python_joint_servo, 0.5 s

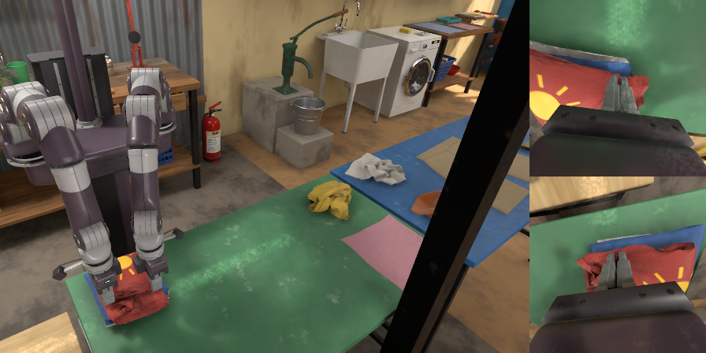R joints -6 54 17 95 0 14 -84, 449 -151 866, 0 0 -100, -100 0 0, 7. L joints -28 58 26 65 0 31 -63, 476 -28 865, 0 0 -100, 100 -1 0, 5. Torso joints 810. Base. Camera 1203 -265 1709, -64 54 -55, 61 79 6
right.servo_j([-0.099, 0.947, 0.293, 1.655, 0.004, 0.247, -1.471])
right.gripper.move(0.007)
left.servo_j([-0.481, 1.006, 0.450, 1.137, 0.005, 0.542, -1.104])
left.gripper.move(0.005)
torso.move(0.810)
base.move(0.000, 0.000, 0.000)

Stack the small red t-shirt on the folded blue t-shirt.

right.servo_j([-0.087, 0.942, 0.271, 1.631, 0.001, 0.298, -1.480])
right.gripper.move(0.008)
left.servo_j([-0.479, 0.987, 0.447, 1.146, -0.010, 0.551, -1.093])
left.gripper.move(0.000)
